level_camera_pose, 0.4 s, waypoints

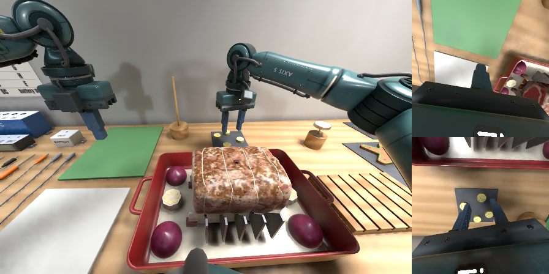R 89 239 405, -2 100 -1, -95 -2 -30, 44. L -262 186 286, -1 100 -1, 100 1 9, 0. Base. Head -3 34. Camera 339, 0 56 83, 100 0 0
R522560351498600499405498470044 L434547321499600499600501509000 B500500500 E500500

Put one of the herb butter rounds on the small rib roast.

R521572354499600500405499468044 L435547321499600499600501509000
